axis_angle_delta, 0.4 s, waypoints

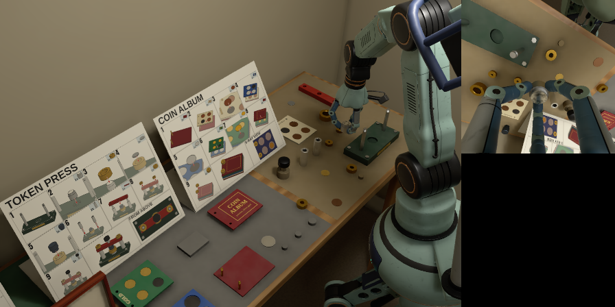R 126 -313 142, 1 0 -100, 66 76 1, 26, tips 0 -20 146, 19 11 146, -19 11 146. Base. Camera 343 1015 1132, 8 -76 -65, -99 -10 0

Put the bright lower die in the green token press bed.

position: -7.7 -6.5 1.2; rotation: 0.01 0.03 -1.00 13.9; gripper: 1.1; thumb: 0.0 1.2 -0.5; index: -1.6 -0.9 -0.8; middle: 1.7 -0.8 -0.8
base: 0.0 0.0 0.0
